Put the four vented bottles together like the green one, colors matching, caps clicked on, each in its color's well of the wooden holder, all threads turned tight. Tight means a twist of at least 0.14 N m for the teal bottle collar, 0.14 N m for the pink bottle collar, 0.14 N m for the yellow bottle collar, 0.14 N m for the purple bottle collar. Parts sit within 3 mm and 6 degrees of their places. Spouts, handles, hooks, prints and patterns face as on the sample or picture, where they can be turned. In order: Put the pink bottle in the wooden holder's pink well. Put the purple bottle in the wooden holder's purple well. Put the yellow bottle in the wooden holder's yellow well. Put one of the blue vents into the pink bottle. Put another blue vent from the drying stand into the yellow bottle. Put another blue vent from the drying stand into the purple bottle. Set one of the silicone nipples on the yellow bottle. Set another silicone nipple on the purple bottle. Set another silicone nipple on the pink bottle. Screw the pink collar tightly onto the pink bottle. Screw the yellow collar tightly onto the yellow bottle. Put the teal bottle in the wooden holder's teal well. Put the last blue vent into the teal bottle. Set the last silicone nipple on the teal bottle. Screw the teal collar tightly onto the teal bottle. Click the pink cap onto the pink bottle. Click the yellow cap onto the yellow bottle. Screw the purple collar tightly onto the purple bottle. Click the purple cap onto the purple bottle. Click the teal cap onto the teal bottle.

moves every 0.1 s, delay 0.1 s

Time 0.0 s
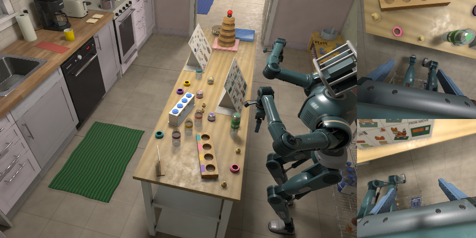C542 R671768672500600500526501597110e641723604 L610762527500600500525500597110e617723454

hold
B502498498
B509493492
B518487484
B527480475
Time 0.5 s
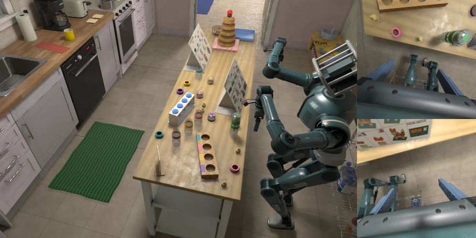C542 R672767676499600500528500596110e640723609 L607762533500600500527500596110e613723460

B533474469
B539469463
B543466459
B546464457
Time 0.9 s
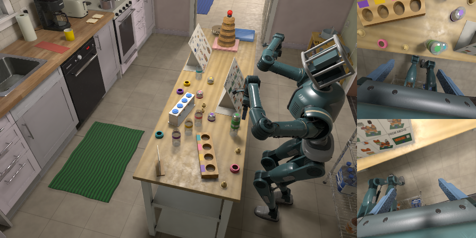C542 R675768700499600500540501592110e636723633 L594762565500600500539500592110e593723488

B547463456
B546464457
B543466459
B539469463
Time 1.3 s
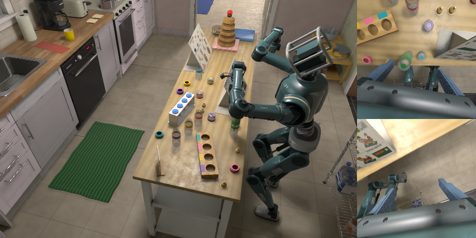C542 R681768721499600500550501587110e635723663 L585762597501600500549500587110e573723524

B533474469
B526480475
B518486482
B510493490
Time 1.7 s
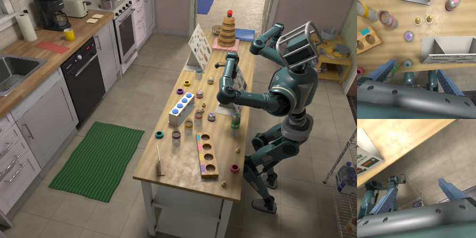C542 R686768735499600499557501582110e636723681 L581762619501600499556500583110e564723547

hold
hold
hold
hold
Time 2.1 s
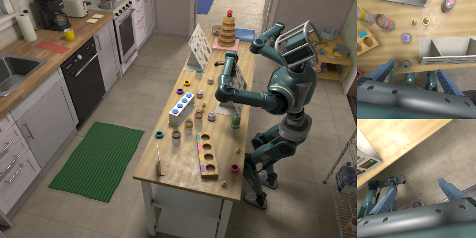C542 R687768735499600500557501582110e636723682 L581762620500600500556500583110e563723549

hold
hold
hold
L489499494500499500460
L477498488500498500460
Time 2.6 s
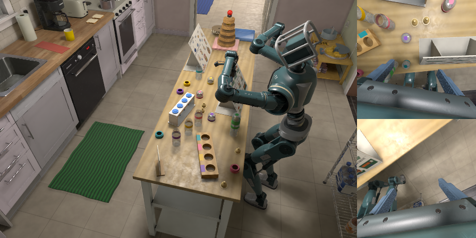C542 R687768736499600500557501582110e636723682 L580762620500600500556500583110e563723548

L466500482500496500461
L461505479500496500500
L461517479500496500500
L464529481500496500500
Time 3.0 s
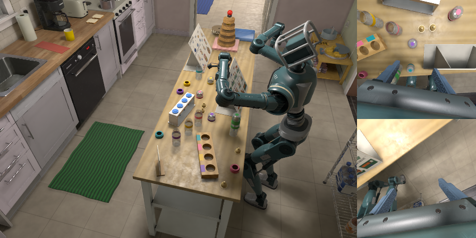C542 R687768736499600500557501582110e636723682 L564765611501600500551500586071e564728538

L466534482500496501500
L467535482500496501500
L467535483500496500500e503513485
L467535483500497500500e503509488
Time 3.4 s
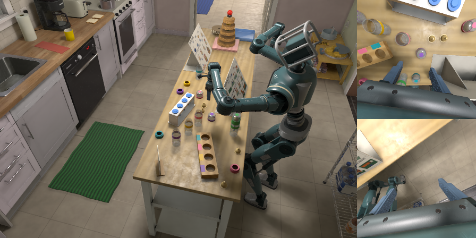C542 R687768736499600500557501582110e636723682 L551778605501600500547500589068e564734531

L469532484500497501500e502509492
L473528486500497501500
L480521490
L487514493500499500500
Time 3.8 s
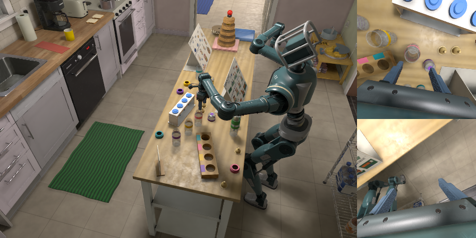C542 R687768736499600500557501582110e636723682 L538792598500600500543500590068e565738528

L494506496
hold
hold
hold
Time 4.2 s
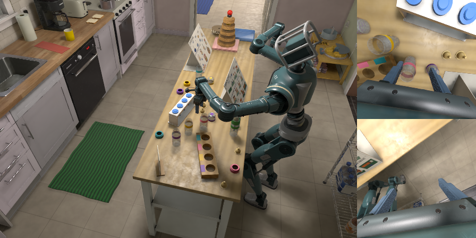C542 R687768736499600500557501582110e636723682 L536794597500600500542500591068e565739528

L500500500
L501500499
L506500494
L511500488
L515500483
L516501482500499500500
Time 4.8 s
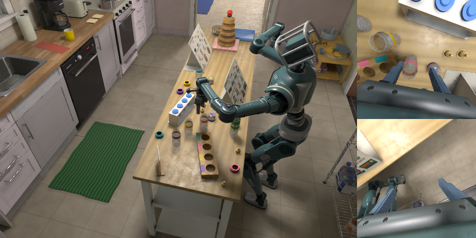C542 R687768736499600500557501582110e636723682 L539794593500600500542500591068e567739522

L513501485
L509500491
L504500496
L501500499
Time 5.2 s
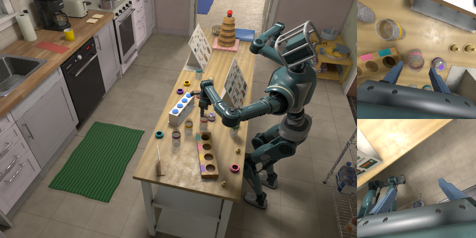C542 R687768736499600500557501582110e636723682 L544794588500600500542500591068e570740517

hold
hold
L500510499
L500521499
L500529500
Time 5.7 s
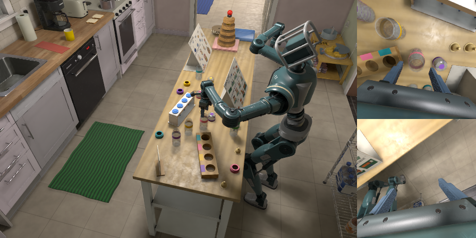C542 R687768736499600500557501582110e636723682 L544798588500600500542500591068e570741517

L500532500
L500528500500500501500
L500521500
L500514500
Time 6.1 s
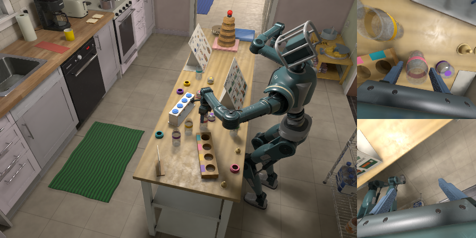C542 R687768736499600500557501582110e636723682 L544810588500600500542500591068e570744518

L500509500
L500505500
hold
hold
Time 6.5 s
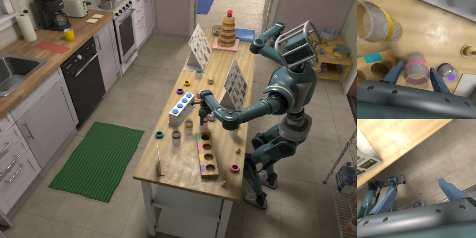C542 R687768736499600500557501582110e636723682 L544812587500600500542500591068e570745518

L500500500500500500481
hold
hold
hold
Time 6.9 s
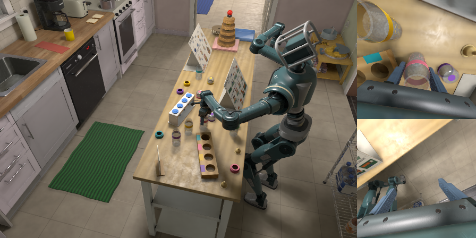C542 R687768736499600500557501582110e636723682 L544812587500600500542500591053e570745518

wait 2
L500498500500500500494
L500490500
L500480498
L500472488500499500500
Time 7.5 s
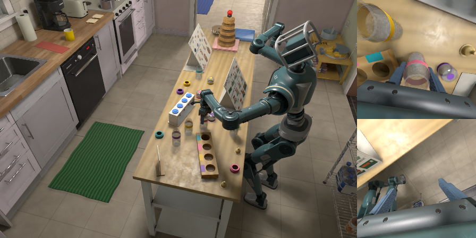C542 R687768736499600500557501582110e636723682 L544808587500600500542500591053e570744517

L500468476500498500500
L501473464500496499500
L501482457500495499500
L500493453500495500500
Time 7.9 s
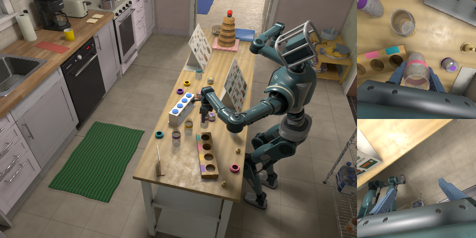C542 R687768736499600500557501582110e636723682 L544797573500600500537500593053e577741506

L500501451500496500500
L500504450499495500500
L500505450499495500500
L500505454500495500500
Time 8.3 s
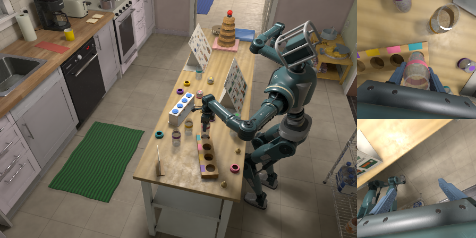C542 R687768736499600500557501582110e636723682 L544798552500600500530500595053e590741493

L500505459500496500500
L500503470500497500500
L500502481
L500501491
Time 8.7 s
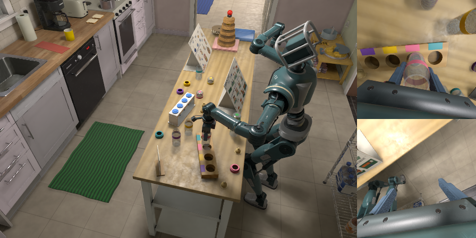C542 R687768736499600500557501582110e636723682 L544800538500600500526500597053e598741487

hold
hold
hold
L504503500
L508507499
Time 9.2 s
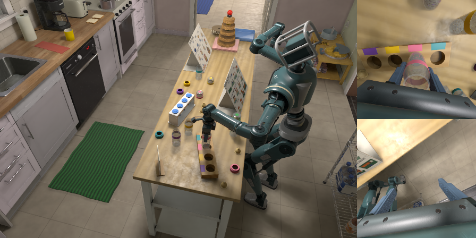C542 R687768736499600500557501582110e636723682 L544800538500600500526500597053e599741486

L506512499
L502515499
L500517500
L500517500
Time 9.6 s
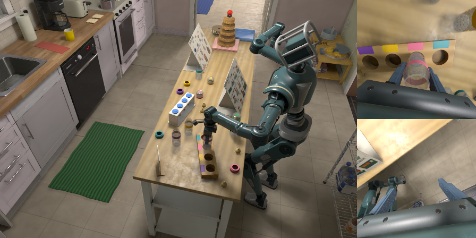C542 R687768736499600500557501582110e636723682 L546807537500600500526500597053e600741486

L500514500
L500511500
hold
hold
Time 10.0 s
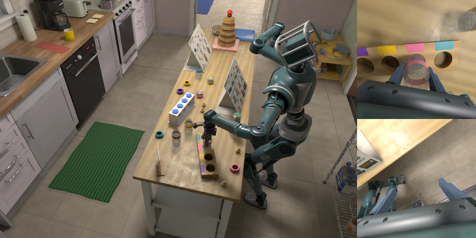C542 R687768736499600500557501582110e636723682 L546810537500600500526500597053e599741486

hold
L500502500500500500510
L500502500500500500509
hold
hold
